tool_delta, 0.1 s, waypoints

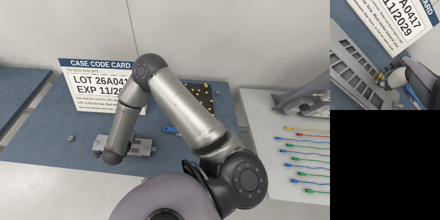R -173 594 176, 1 100 2, 9 -2 100, 10, tips 13 23 105, 13 56 105, 5 35 61, -8 34 55. Base. Head -25 59. Camera 644, 0 86 51, 100 0 0

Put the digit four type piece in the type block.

R500500487t500500500i499501501m500501501r500500500 B501500501 E500499
